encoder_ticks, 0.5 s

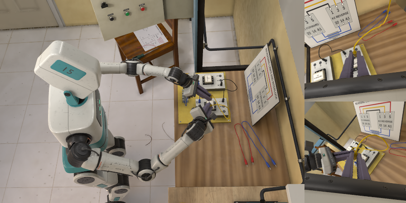R joints 59 14 -20 73 -113 78 15, 672 -52 289, 42 74 -52, 38 -67 -64, 10. L joints 60 12 -44 76 -149 75 18, 705 67 183, 65 -20 -74, -36 -93 -7, 11. Torso joints 360. Base. Camera 424 -863 1708, -1 54 -84, 98 -14 -11
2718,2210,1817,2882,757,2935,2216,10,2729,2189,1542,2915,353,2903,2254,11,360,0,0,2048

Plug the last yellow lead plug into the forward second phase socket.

2677,2239,1752,2847,763,2833,1717,0,2824,2208,1473,2824,356,2881,2422,0,360,0,0,2048
